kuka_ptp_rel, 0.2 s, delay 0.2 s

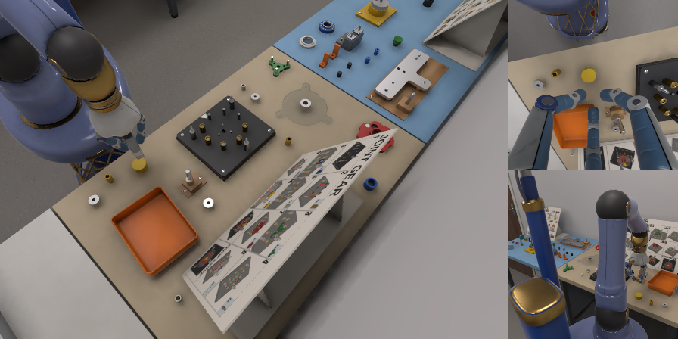R joints -29 4 -6 123 1 53 -39, 371 135 957, 0 0 -100, 47 88 0, 24, tips 0 -20 147, 17 11 147, -17 10 146. Torso joints 480. Base. Camera 810 146 1517, -38 29 -88, 56 83 3

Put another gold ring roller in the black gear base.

PTP_REL {A1 2.62, A2 -0.21, A3 -2.24, A4 3.36, A5 0.03, A6 -3.12, A7 -4.87}
